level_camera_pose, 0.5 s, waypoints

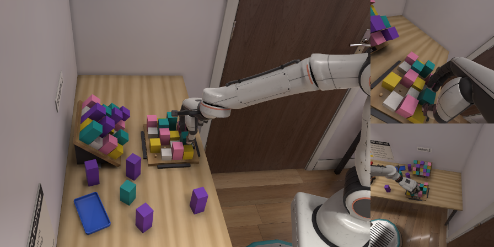R 106 802 865, -2 100 2, -18 -3 98, 45, tips 21 33 176, 34 99 178, 9 99 178, -14 57 86, -31 58 76. Base. Camera 892, 8 66 75, 99 -12 0
R527701466498600502482497598045t500500500i500500500m500500500r500500500l500500500 B500500500

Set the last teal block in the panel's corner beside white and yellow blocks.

R517691454499600503496497600046i500501500m500501500r500500507l502497507
